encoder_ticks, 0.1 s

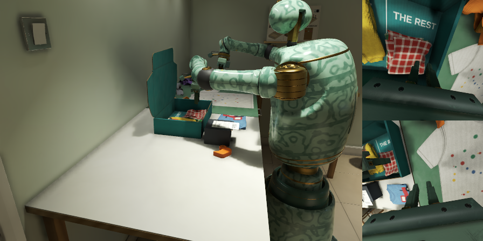R joints 111 69 -85 108 136 -102 60, 507 -305 959, 11 28 -95, 21 -94 -25, 20. L joints 98 -9 -83 58 -131 102 44, 569 -116 870, 7 -15 -99, 16 -97 16, 18. Torso joints 210. Base. Camera 91 1106 1266, 40 -84 -37, -91 -42 0
3309,2828,1081,3273,3594,886,2736,20,3168,1950,1108,2711,554,3208,2551,18,210,0,0,2048

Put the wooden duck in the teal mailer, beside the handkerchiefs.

3309,2827,1081,3273,3594,886,2736,20,3188,1986,1110,2763,571,3233,2532,18,210,0,0,2048
